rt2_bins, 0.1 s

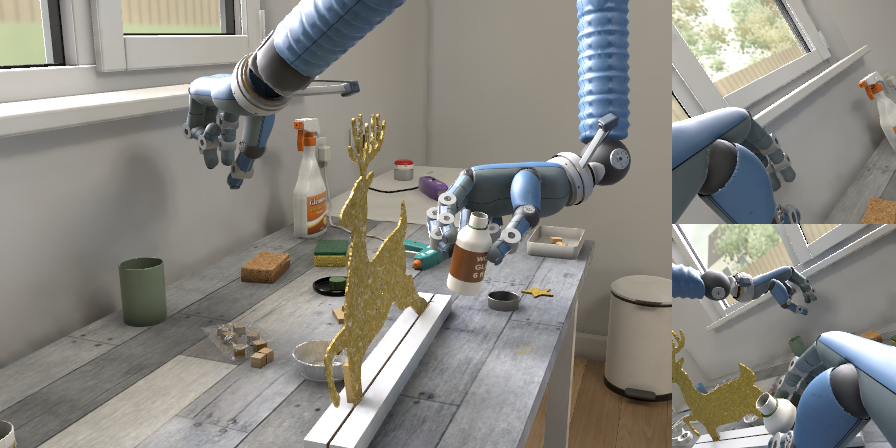R 600 -68 140, 8 87 -48, 99 -2 12, 43, tips 23 39 198, 42 107 199, 11 109 199, -19 69 90. L 1020 -65 237, 39 -27 -88, -76 45 -47, 35, tips 26 -44 198, 42 -105 200, 11 -105 199, -18 -65 106. Camera 352 996 441, 39 -89 -24, -92 -40 -1

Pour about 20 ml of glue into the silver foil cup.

0 133 127 131 126 127 132 208 129 128 127 128 128 128 128 128 128 128 128 128 128 133 132 128 123 124 197 128 128 128 128 128 128 128 128 128 128 128 128
